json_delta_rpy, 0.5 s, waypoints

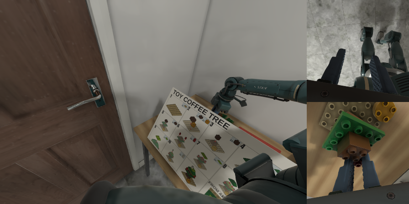R 409 -510 68, 6 14 -99, -84 55 3, 15. L 284 269 500, 0 -1 -100, -7 -100 1, 42. Base. Camera 108 -31 554, 71 -28 -65, -37 -93 0

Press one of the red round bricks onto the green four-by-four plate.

{"right": {"position": {"x": -2.2, "y": -3.8, "z": 3.4}, "rotation": {"roll": 9.0, "pitch": -5.4, "yaw": -0.3}, "grip": 0.00}, "left": {"position": {"x": 0.1, "y": 0.0, "z": -0.1}}, "base": {"forward": -0.1, "left": 0.0, "turn_left": 0.0}}
